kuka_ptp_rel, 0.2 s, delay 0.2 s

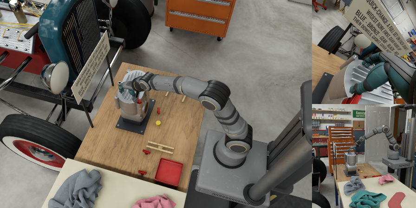R joints -3 25 -20 96 11 19 -2, 599 -130 1011, 6 -3 -100, 94 -35 7, 63, tips 13 3 105, 20 78 105, 5 78 105. Torso joints 576. Base. Camera 268 551 2028, 15 -54 -83, -96 -28 1

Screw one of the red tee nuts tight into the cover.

PTP_REL {A1 1.37, A2 -1.85, A3 0.81, A4 2.59, A5 0.36, A6 -0.92, A7 -1.58}
GRIP(67.2)
SET_thumb({thumb_x -0.3, thumb_y -1.1, thumb_z -0.1})
